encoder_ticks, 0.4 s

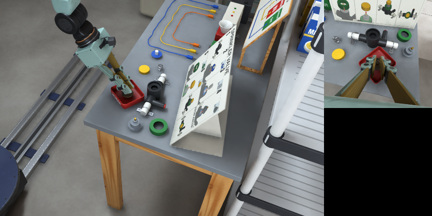R joints -38 52 124 -144 31 -4, 704 397 56, 56 5 -83, 9 -100 0, 13. Torso joints 228. Camera 1111 -443 1083, -18 60 -78, 93 36 6
1616,2637,3460,414,2397,1998,13,228

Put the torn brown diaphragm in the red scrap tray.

1616,2650,3459,399,2407,2014,8,227
